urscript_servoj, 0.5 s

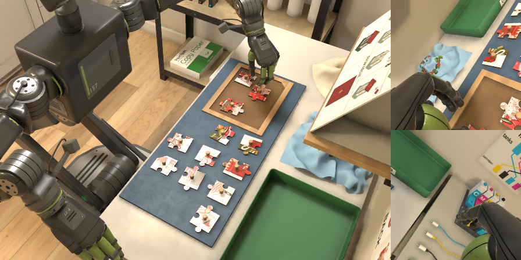R joints 80 78 -42 100 -98 93 -162, 442 -442 226, 0 0 -100, 100 0 0, 96, tips 15 -12 123, 21 106 124, 4 106 125, -13 107 122, -28 104 102. L joints 100 69 -87 108 89 -65 14, 488 277 124, 0 0 -100, -89 46 0, 28, tips 15 -25 125, 24 -68 126, 6 -68 125, -10 -40 66, -22 -39 59. Torso joints 280. Base. Camera 792 -642 1010, -32 55 -77, 86 50 0
servoj([1.3978, 1.3699, -0.7326, 1.7469, -1.7064, 1.6249, -2.8320]) # right
rq_move(0) # right
set_thumb([0.015, -0.012, 0.123]) # right
set_index([0.021, 0.106, 0.124]) # right
set_middle([0.004, 0.106, 0.125]) # right
set_ring([-0.013, 0.107, 0.122]) # right
set_little([-0.028, 0.104, 0.102]) # right
servoj([1.7511, 1.2061, -1.5201, 1.8905, 1.5594, -1.1305, 0.2396]) # left
rq_move(180) # left
set_thumb([0.015, -0.025, 0.125]) # left
set_index([0.024, -0.068, 0.126]) # left
set_middle([0.006, -0.068, 0.125]) # left
set_ring([-0.010, -0.040, 0.066]) # left
set_little([-0.022, -0.039, 0.059]) # left
set_torso([0.280])
set_base([0.000, 0.000, 0.0000])

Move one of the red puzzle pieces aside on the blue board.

servoj([1.3945, 1.3798, -0.7307, 1.7333, -1.7032, 1.6207, -2.8529]) # right
servoj([1.6530, 1.2821, -1.5416, 1.8486, 1.5610, -1.0275, 0.1059]) # left
rq_move(187) # left
set_thumb([0.015, -0.026, 0.124]) # left
set_index([0.024, -0.066, 0.125]) # left
set_ring([-0.010, -0.040, 0.067]) # left
set_little([-0.021, -0.039, 0.059]) # left
set_base([0.000, 0.000, -0.0002])
